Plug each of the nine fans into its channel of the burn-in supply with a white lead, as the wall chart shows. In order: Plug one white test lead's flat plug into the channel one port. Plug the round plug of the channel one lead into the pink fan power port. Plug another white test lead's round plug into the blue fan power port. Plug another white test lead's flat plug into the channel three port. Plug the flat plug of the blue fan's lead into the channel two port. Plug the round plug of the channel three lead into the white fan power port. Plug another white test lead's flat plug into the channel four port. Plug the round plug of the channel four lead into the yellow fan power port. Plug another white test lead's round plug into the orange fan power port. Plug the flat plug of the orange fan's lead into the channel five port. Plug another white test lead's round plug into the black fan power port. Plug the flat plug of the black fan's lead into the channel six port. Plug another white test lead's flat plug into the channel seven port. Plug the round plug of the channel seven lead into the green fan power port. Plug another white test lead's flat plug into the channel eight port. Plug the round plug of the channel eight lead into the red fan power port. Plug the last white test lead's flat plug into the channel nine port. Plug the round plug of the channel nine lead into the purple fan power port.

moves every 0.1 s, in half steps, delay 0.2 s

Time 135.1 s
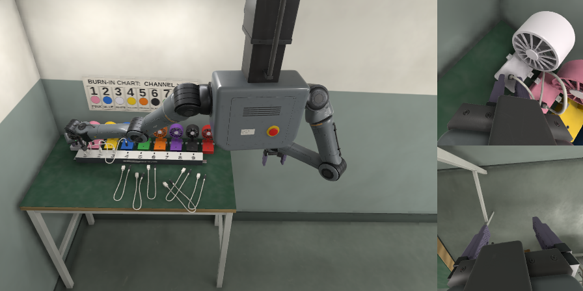C540 R593784561500600500599500514094e638727495 L324778579470583547584500554025e425712527

Le478490471
Le479488472
Le477484475
Le476480477
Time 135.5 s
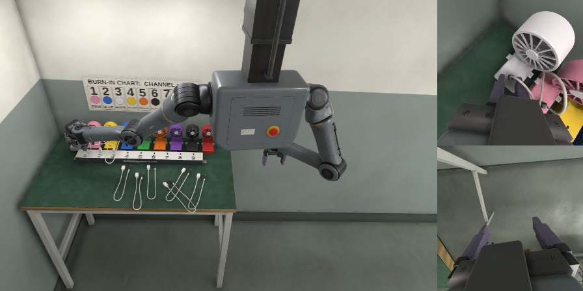C540 R593784561500600500599500514094e638727495 L324778579470583547584500554025e421710520

Le477478481
Le478478485
Le478478487
Le481476488
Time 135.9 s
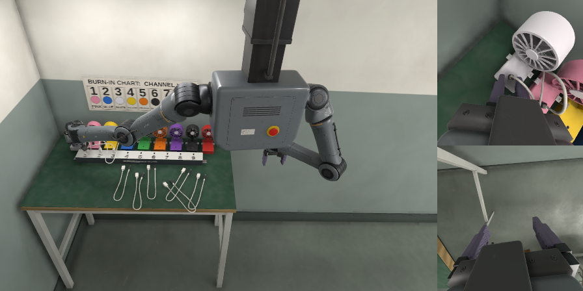C540 R593784561500600500599500514094e638727495 L324778579470583547584500554025e416706515

Le481476490
Le482478492
Le484478496
Le487478497
